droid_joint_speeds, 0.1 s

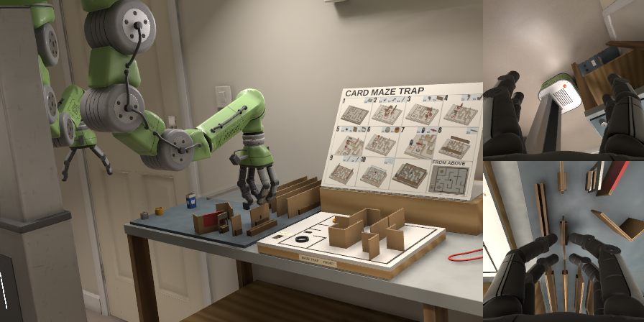R joints -1 -16 54 71 128 138 38, 466 -191 85, 0 0 -100, 0 100 0, 17, tips 18 -16 147, 18 16 147, -18 16 147, -18 -16 146. L joints 46 -27 77 60 125 142 -135, 341 467 137, 0 0 -100, 83 -55 0, 126, tips 18 74 147, 18 -74 147, -18 -74 147, -18 74 147. Torso joints 784. Base. Camera -624 -1189 462, 71 68 -18, 68 -73 -10

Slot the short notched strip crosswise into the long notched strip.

[0.00, 0.09, -0.32, 0.04, 0.24, -0.34, 0.23, 0.94, 0.000, 0.000, 0.000, 0.000, 0.000, 0.000, 0.000, 0.000, 0.000, 0.000, 0.000, 0.000, 0.00, 0.00, 0.00, 0.00, 0.00, 0.00, 0.00, 0.00, 0.000, 0.000, 0.000, 0.000, 0.000, 0.000, 0.000, 0.000, 0.000, 0.000, 0.000, 0.000, 0.000, 0.000, 0.000, 0.00]
